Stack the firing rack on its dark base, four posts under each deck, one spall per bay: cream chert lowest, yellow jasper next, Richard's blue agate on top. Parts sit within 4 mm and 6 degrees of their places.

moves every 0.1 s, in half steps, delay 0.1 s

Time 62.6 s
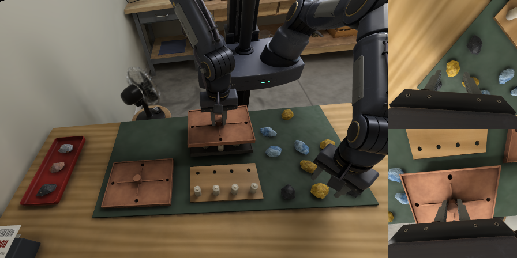C550 R509635365500600500400500498023e478522413 L579645310500600500439500579055e601559380

R502506502
R502506502
R500502502
hold
hold
R500504502500500500516
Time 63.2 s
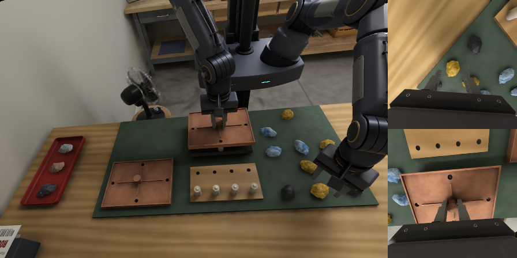C550 R509638365500600500400500498023e479523412 L579645310500600500439500579055e601559380

hold
hold
hold
L500498502
hold
R502490502
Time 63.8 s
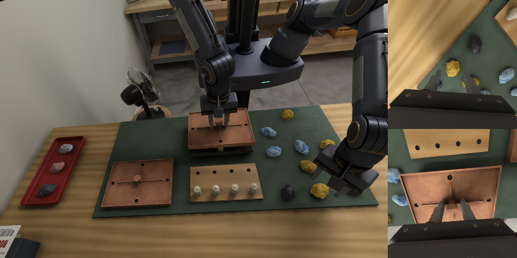C550 R509638365500600500400500498039e479524411 L579645310500600500439500579055e601559380

R502472502
R506452491498500500494
R513436474
R522440449
R532462427
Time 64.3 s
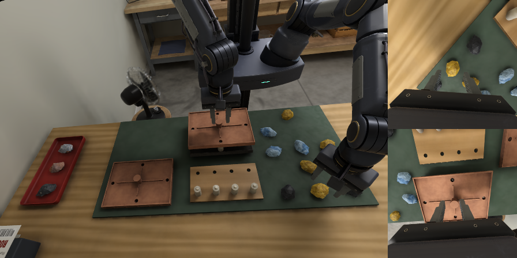C550 R511627360500600499400500498033e478521415 L579645310500600500439500579055e601559380

R539488414
R539506410e532548427
R539516410e534558425
R537526411
R539532410498500500506
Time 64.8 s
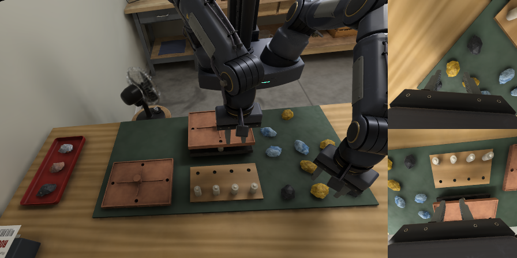C550 R521627336500600500400500498033e486531400 L579645310500600500439500579055e601559380

R539538412
R536540419
R529538430
R520532449
R512526470
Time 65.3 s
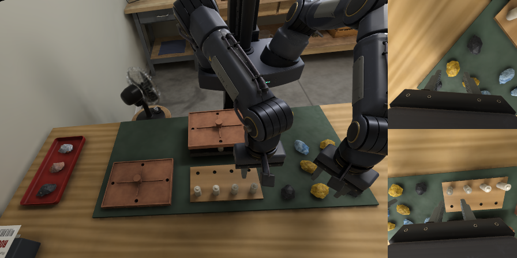C550 R530637314500600500400500498039e498551383 L579645310500600500439500579055e601559380

R507516487500502500494
R503506496
R500500500498500500500
R500500502
hold
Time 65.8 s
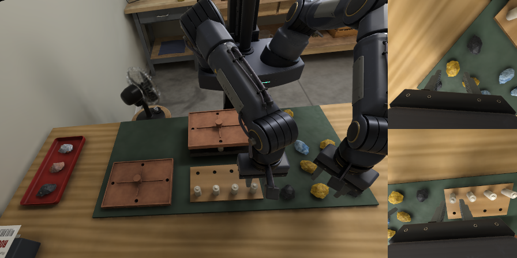C550 R531640311500600500400500498033e501557380 L579645310500600500439500579055e601559380

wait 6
R498498502
hold
hold
hold
R499530504
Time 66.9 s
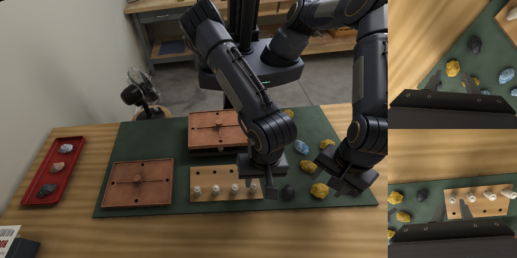C550 R531640311500600500400500498033e501557380 L579645310500600500439500579055e601559380

R499558506500500500467
R497554504
R500528502
R500510502
hold
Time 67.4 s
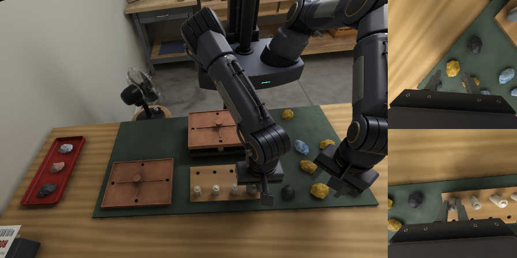C550 R531650311500600500400500499018e501561378 L579645310500600500439500579055e601559380

hold
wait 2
R499484504
R500464510
R502442535
R502436564
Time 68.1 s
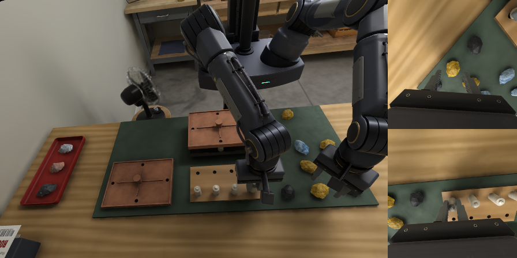C550 R530647312500600500400500498018e501559379 L579645309500600500439500579055e601559380

R503438584
R502444598502500500500e470420553
R501452602e471428556
R502454606e474430562
R504458609e478438565
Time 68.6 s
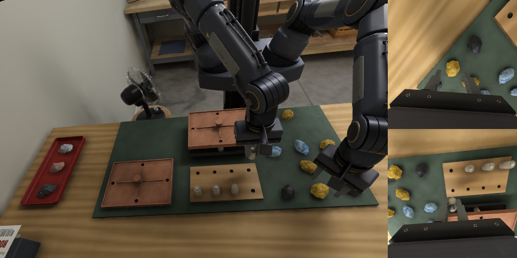C550 R531632334500600499400500498018e494537393 L579645310500600500439500579055e601559380

R504462611e478444565
R502470598
R501478582
R501490559
R501498537
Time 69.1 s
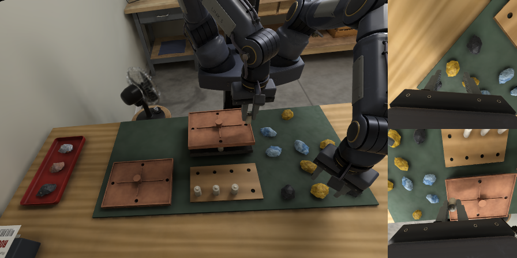C550 R532623360500600500400500498018e488522410 L579645310500600500439500579055e601559380

R501502518
hold
R502500502
hold
hold
hold
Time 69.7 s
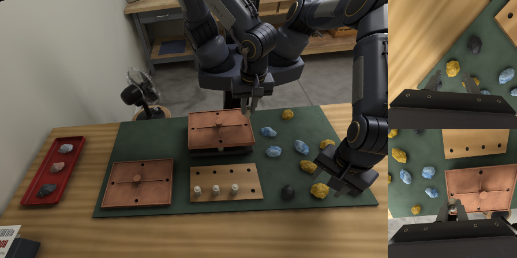C550 R533623365500600500400500498018e488521413 L579645310500600500439500579055e601559380

R502522500
R502544500
R500548502
R500538502
R500528502
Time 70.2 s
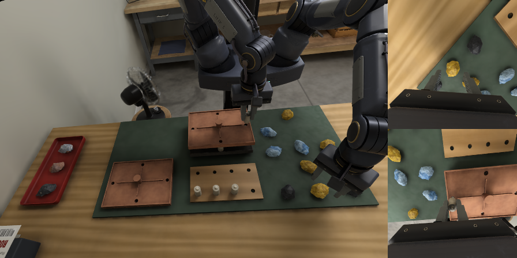C550 R533632365500600500400500498018e490523409 L579645310500600500439500579055e601559380

R500522502
R500512502
hold
hold
R500502502500500500515
hold
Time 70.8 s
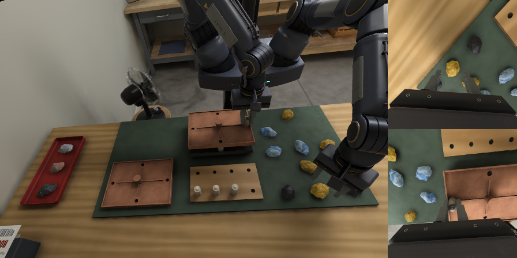C550 R533635365500600500400500498018e491525406 L579645310500600500439500579055e601559380

hold
hold
hold
hold
R500488502
R500472502
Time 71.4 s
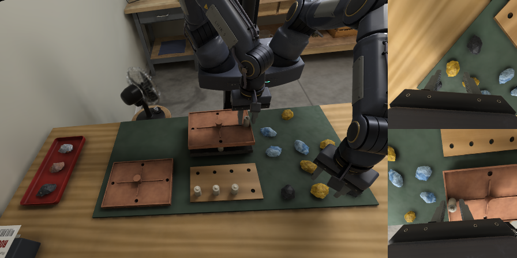C550 R533636365500600500400500498033e491525406 L579645310500600500439500579055e601559380

R499450494
R495428481
R488430457
R477450428
R471478407
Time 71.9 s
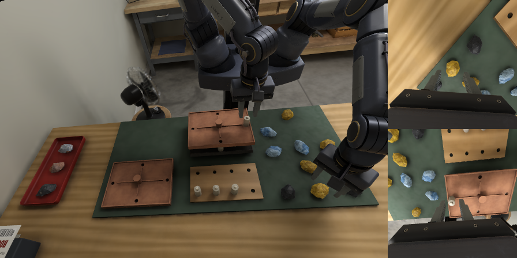C550 R532622360500600500400500498033e488522411 L579645310500600500439500579055e601559380

R470506399
R470526401
R471538407
R473546407
R472552409
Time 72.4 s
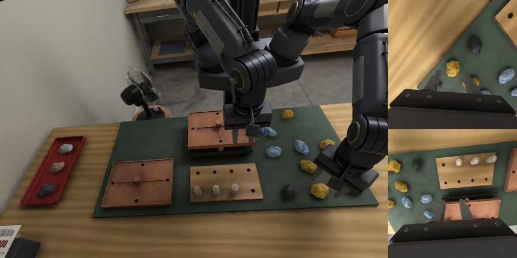C550 R523624334500600501400500498033e490533397 L579645310500600500439500579055e601559380

R475552418
R478550431
R485544448
R491530470
R494518487
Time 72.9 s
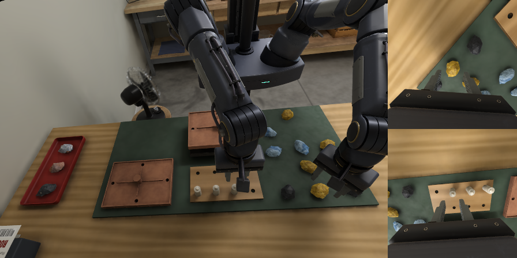C550 R517638313500600501400500498033e493552383 L579645309500600500439500579055e601559380

R499508496
hold
hold
hold
R502532502
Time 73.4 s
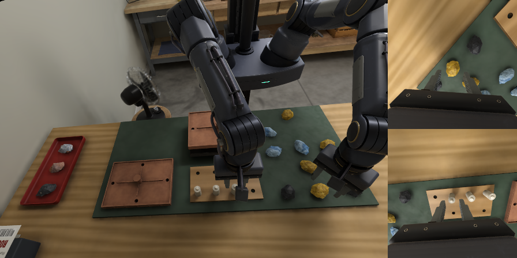C550 R516640311500600500400500498033e493554381 L579645310500600500439500579055e601559380

R504560503498500500467e499536482
R504554503
R502528502
R500510502500500500500
hold
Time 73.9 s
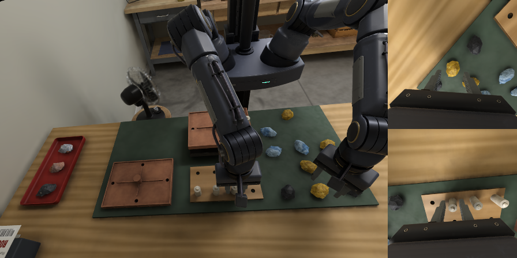C550 R517651311500600500400500498026e493559379 L579645310500600500439500579055e601559380

hold
hold
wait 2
R500480502
R501460506
R499440524
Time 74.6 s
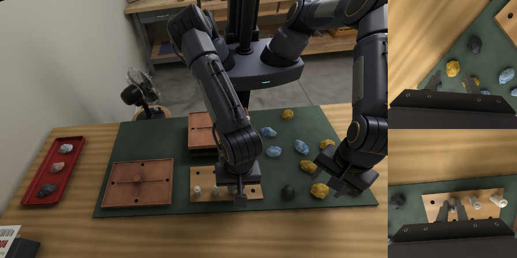C550 R517648311500600500400500498018e493559379 L579645309500600500439500579055e601559380

R496432544
R492432566
R488444583
R488454595
R488464597
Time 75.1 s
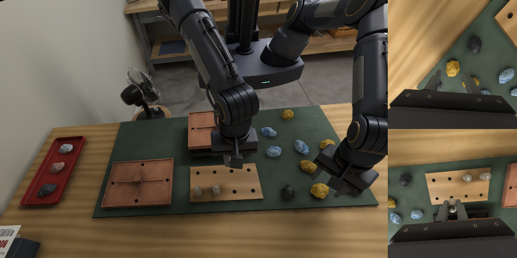C550 R515632327500600499400500498018e488541390 L579645310500600500439500579055e601559380

R487468601
R487472603
R487478601
R489480604
R489484604
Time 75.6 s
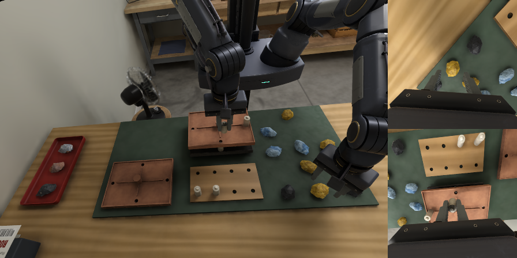C550 R512625354500600499400500498018e481524410 L579645310500600500439500579055e601559380

R487488603
R487492591
R489496577
R494502554
R498506534
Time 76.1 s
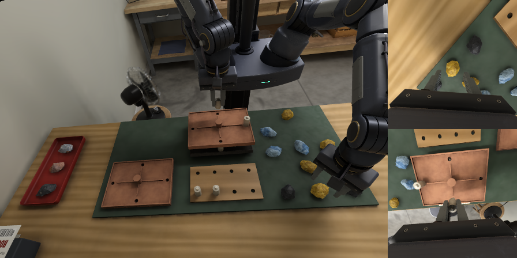C550 R509623378500600499400500498018e476516429 L579645310500600500439500579055e601559380

R499504516
R499502506
hold
hold
hold
R502522502
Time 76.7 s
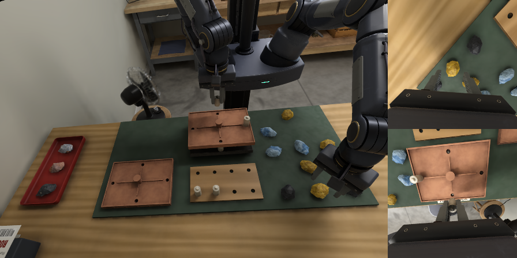C550 R509624381500600500400500498018e475515431 L579645310500600500439500579055e601559380

R502544502
R500546502e502516460
R500536500
R500530502
R502522502
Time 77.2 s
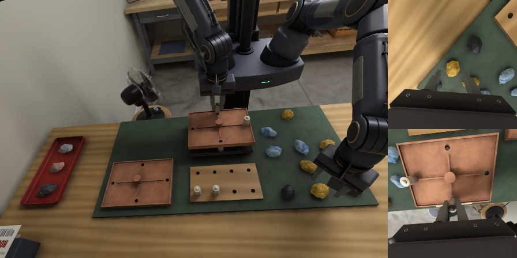C550 R509633381500600500400500498018e476518424 L579645310500600500439500579055e601559380

R502510502
hold
hold
R502504502500500500515
hold
hold
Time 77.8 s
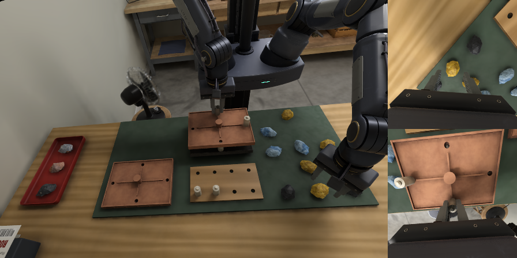C550 R509636381500600500400500498018e476519422 L579645310500600500439500579055e601559380

hold
hold
hold
R500486502
R500470500
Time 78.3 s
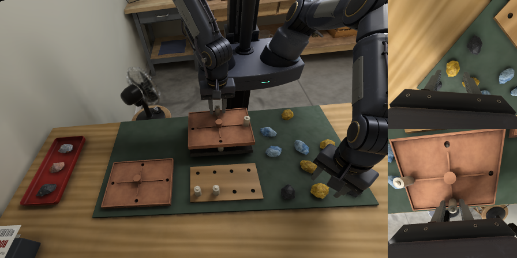C550 R509637381500600500400500498033e477519421 L579645310500600500439500579055e601559380

R500448492
R498430477
R497430451
R494448422
R494474403
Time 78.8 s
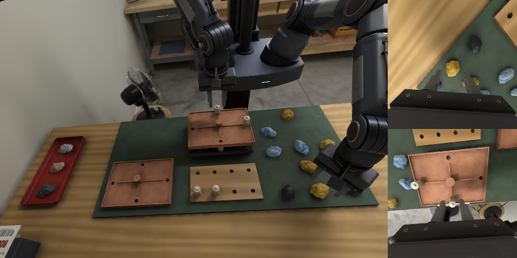C550 R508623375500600499400500498033e475516428 L579645310500600500439500579055e601559380

R493496395
R491512397
R491524395
R493532397
R495536399
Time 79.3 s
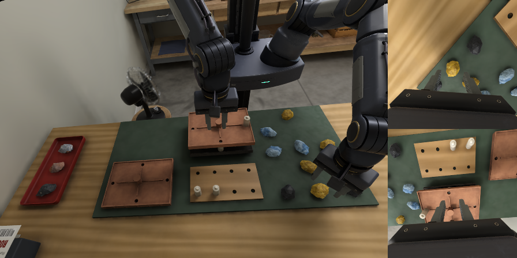C550 R506622347500600500400500498033e478525409 L579645310500600500439500579055e601559380

R493540399
R492544401
R494546411
R494544424
R496536444
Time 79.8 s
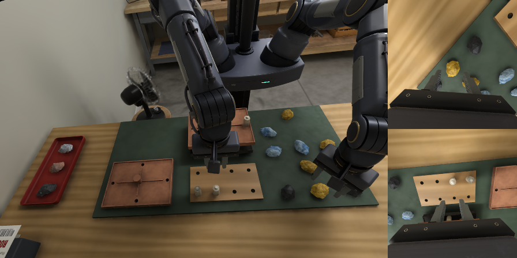C550 R504634320500600501400500498033e483544389 L579645310500600500439500579055e601559380

R498526465
R499516482
R499508494
hold
hold
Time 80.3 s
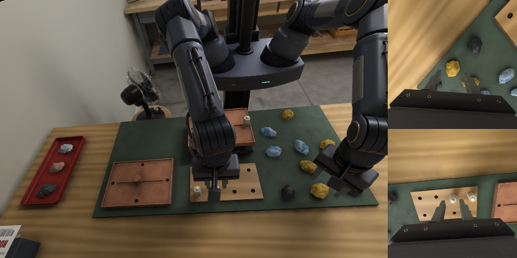C550 R503640311500600500400500498033e486554383 L579645310500600500439500579055e601559380

hold
R499530504
R497558504500500500467
R497554504
R500528502
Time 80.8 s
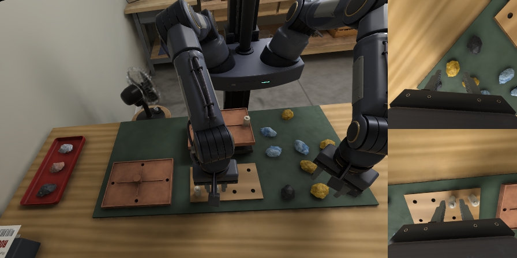C550 R503649311500600500400500498033e486557381 L579645310500600500439500579055e601559380

R501510504
hold
hold
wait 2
R501482504
R502462509
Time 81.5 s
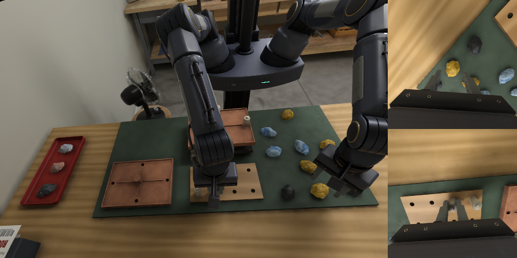C550 R503650311500600500400500498018e486558380 L579645310500600500439500579055e601559380

R505440527
R508432552e483438537
R513430574
R514434588
R515442594
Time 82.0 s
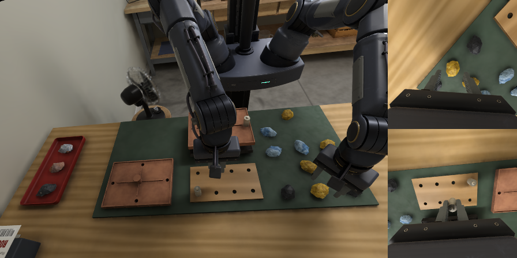C550 R505634323500600499400500498018e483544389 L579645310500600500439500579055e601559380

R516448597
R516458590
R514468578
R509484559
R507496536
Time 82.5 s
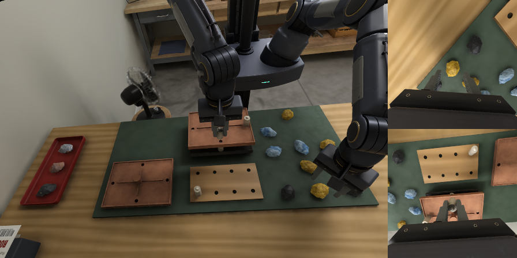C550 R509623346500600499400500498018e480526407 L579645310500600500439500579055e601559380

R505502517
hold
hold
hold
hold
R500522502
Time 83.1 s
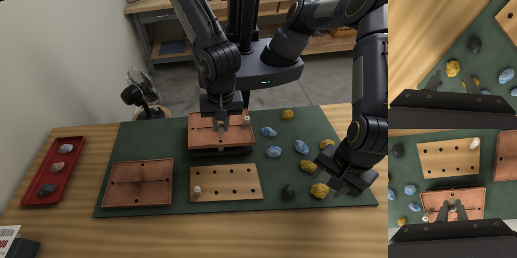C550 R510624349500600500400500498018e479525410 L579645310500600500439500579055e601559380

R500544502
R500546500
R500538500
R500530502
R499522504
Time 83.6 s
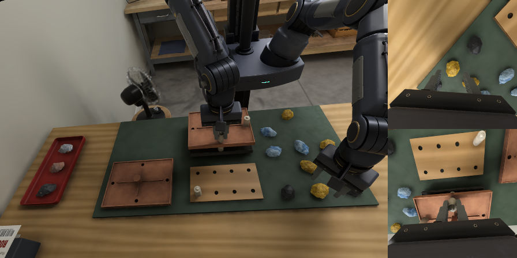C550 R509634349500600500400500498018e480528405 L579645310500600500439500579055e601559380

hold
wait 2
R502504502500500500515
hold
hold
R500500502
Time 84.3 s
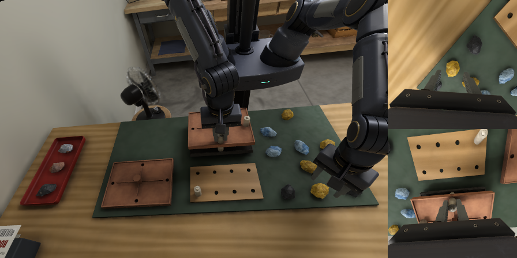C550 R509636349500600500400500499027e481529404 L579645310500600500439500579055e601559380

hold
hold
R502488502
R502470500
R497446495
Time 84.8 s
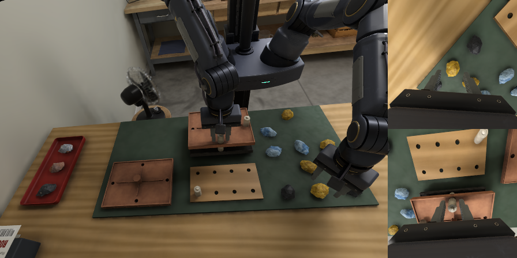C550 R509635349500600500400500499033e481529404 L579645310500600500439500579055e601559380

R491424484
R479428461
R466456434
R455490416
R452522411
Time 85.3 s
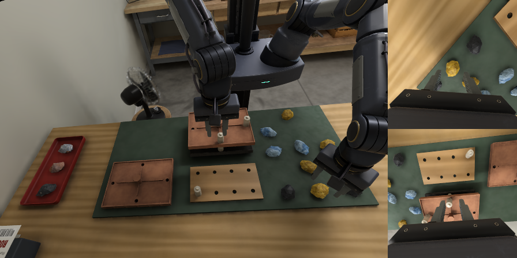C550 R505620340500600500400500498033e479527406 L579645310500600500439500579055e601559380

R453544414
R456558419
R461562427
R469560439
R478548457
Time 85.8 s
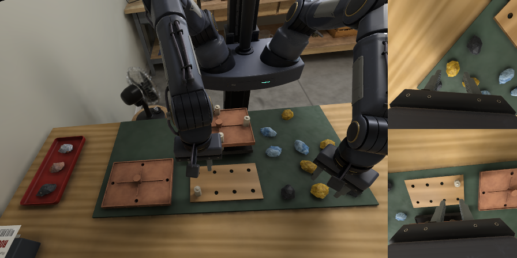C550 R493632318500600501400500498033e479545390 L579645310500600500439500579055e601559380

R486536475
R494520489
R498508498
R500502500
hold
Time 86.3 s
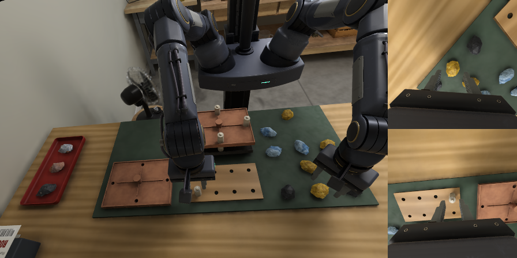C550 R489640311500600500400500498033e479554384 L579645310500600500439500579055e601559380

hold
hold
R501530504e494520491
R501558504500498500467
R500554502
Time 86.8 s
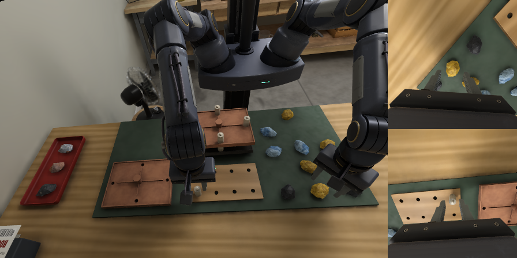C550 R489645311500600500400500498033e479555383 L579645310500600500439500579055e601559380

R502530502
R501510504
hold
hold
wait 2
R500480502
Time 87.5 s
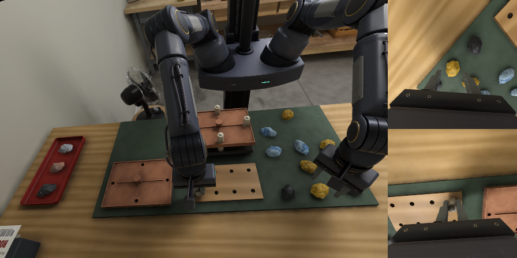C550 R489651311500600500400500498018e479559382 L579645310500600500439500579055e601559380

R500458508
R500442533
R496438562
R494440586
R494446599
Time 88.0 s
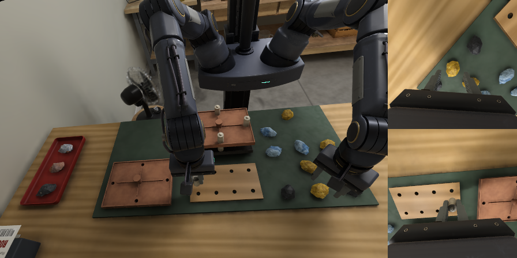C550 R488640317500600499400500498018e476548388 L579645310500600500439500579055e601559380

R495452603
R494456607
R494460609
R492464606
R494472597
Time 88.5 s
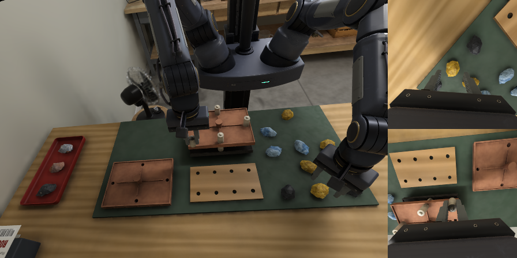C550 R487628345500600499400500498018e471527410 L579645310500600500439500579055e601559380

R494480584
R497490560
R499498538
R501502518
R501502506
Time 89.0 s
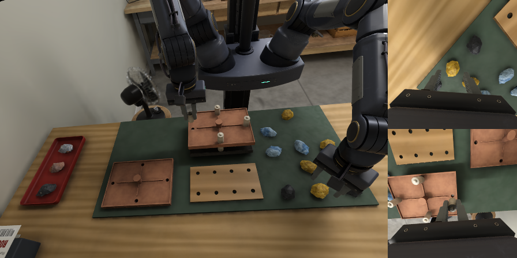C550 R486624364500600500400500498018e469519426 L579645310500600500439500579055e601559380

R500500502
hold
hold
hold
R502522502 L499530504
R502544502500502500500 L499556504
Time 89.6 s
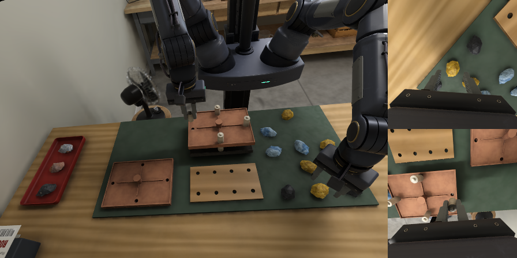C550 R486624365500600500400500498018e469519426 L579645310500600500439500579055e601559380

R500546500 L499556504
R500536502 L502534502498502500460
R502528502 L501514504498502500460
R502522502 L502502502500500500460
R500512502 L500496502500500500460
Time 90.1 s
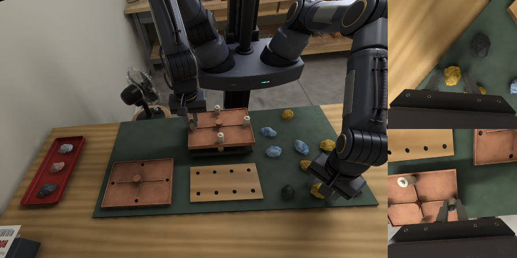C550 R486635364500600500400500499018e469522419 L579656310500600500439500579048e600564378

L500496502500500500490
L500496502500500500490
L500498500500500500490
hold
hold
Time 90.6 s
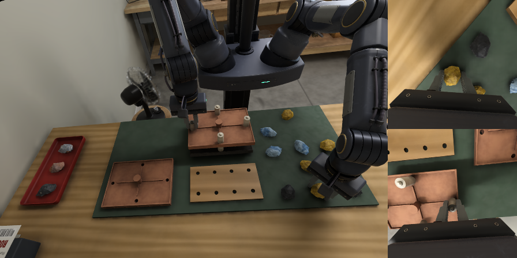C550 R486636364500600500400500499018e469523419 L579656310500600500439500579040e600564378

hold
hold
hold
R500504502500500500515
hold
L502498502
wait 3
